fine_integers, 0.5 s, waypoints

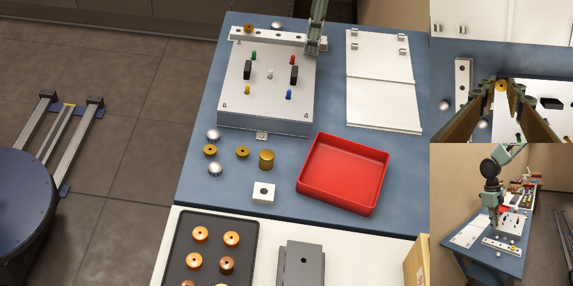R 988 175 79, 0 0 -100, -7 -100 0, 25. Camera 916 -806 782, -10 66 -74, 99 17 1
98840,17531,7896,31377,-1103,-34,2474

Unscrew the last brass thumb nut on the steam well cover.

98840,17533,7896,31222,-3319,-43,3503
